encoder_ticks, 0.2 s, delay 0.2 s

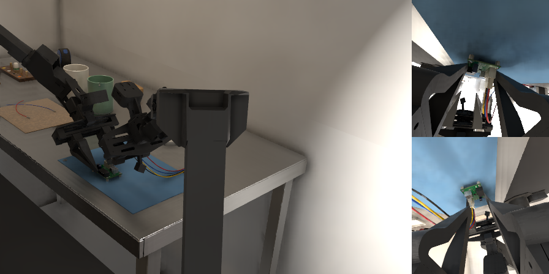R joints 54 17 97 49 37 -67, 299 15 64, -3 72 -69, -100 1 5, 29. L joints 44 11 118 72 36 -103, 308 72 22, -1 -76 -65, 100 -2 0, 39. Camera -224 -704 520, 68 61 -41, 70 -71 9
2663,2242,3157,2602,2466,1287,29,2551,2175,3388,2866,2454,876,39

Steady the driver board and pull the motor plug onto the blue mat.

2657,2300,3111,2670,2451,1198,29,2551,2175,3388,2866,2453,876,34
